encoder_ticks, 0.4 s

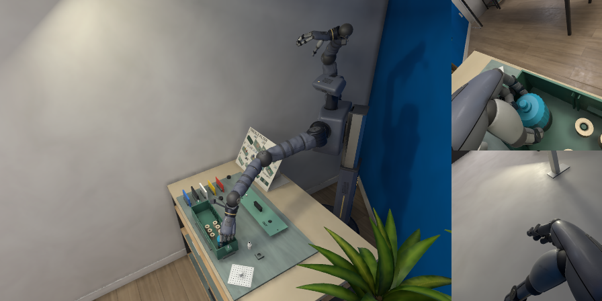R joints 163 12 -54 73 88 -104 36, 222 8 826, 68 7 -73, 59 54 60, 96, tips 15 -12 123, 21 106 124, 4 106 125, -13 107 122, -28 104 102. L joints 76 41 106 44 -96 -39 35, 349 878 77, 22 9 -97, 38 -92 0, 39, tips 15 -9 124, 15 -83 125, 6 -43 70, -10 -40 62, -21 -40 56. Torso joints 694. Base. Camera -244 1628 1219, 47 -70 -53, -86 -51 -10
3903,2189,1438,2879,3046,868,2453,96,15,-12,123,21,106,124,4,106,125,-13,107,122,-28,104,102,2909,2519,3258,2543,958,1600,2446,39,15,-9,124,15,-83,125,6,-43,70,-10,-40,62,-21,-40,56,694,0,0,2048

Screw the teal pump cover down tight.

3903,2190,1438,2880,3046,868,2454,96,15,-12,123,21,106,124,4,106,125,-13,107,122,-28,104,102,2835,2500,3149,2479,881,1489,2893,31,15,-13,124,15,-78,125,6,-43,73,-10,-40,66,-21,-39,60,694,0,0,2048
